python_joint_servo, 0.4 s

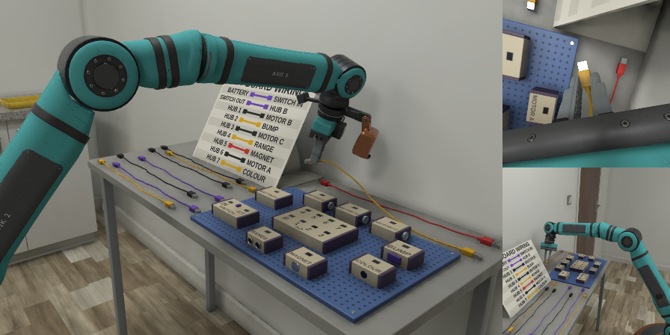R joints 38 32 66 18 85 52, 808 -503 863, 15 28 -95, 99 -6 14, 14. Camera -285 -760 1199, 88 35 -31, 37 -93 0
arm.servo_j([0.671, 0.566, 1.153, 0.319, 1.480, 0.903])
arm.gripper.move(0.014)

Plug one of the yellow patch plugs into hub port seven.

arm.servo_j([0.683, 0.487, 1.211, 0.248, 1.373, 0.571])
arm.gripper.move(0.000)
